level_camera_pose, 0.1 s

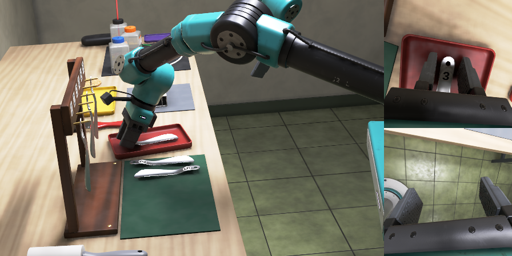R 134 548 1719, -45 87 18, -31 -34 89, 94. L -213 688 1542, -47 87 -13, -27 0 96, 36. Camera 1512, -2 40 92, 100 6 0
R533637680455587518469466589094 L447672636453587487473500596036

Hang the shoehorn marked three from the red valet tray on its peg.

L447672636453587487473500596000
